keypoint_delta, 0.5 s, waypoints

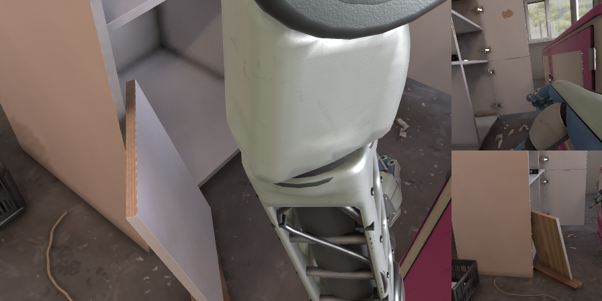R 168 524 415, -25 55 80, 82 -31 48, 81, tips 13 -10 103, 18 89 104, 3 89 105, -11 90 102, -24 88 86. Camera 1000, 0 75 66, 100 0 0

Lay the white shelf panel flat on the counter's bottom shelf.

R480557508493410556523501497t500502501i500497501m500497500r500498500l500497502
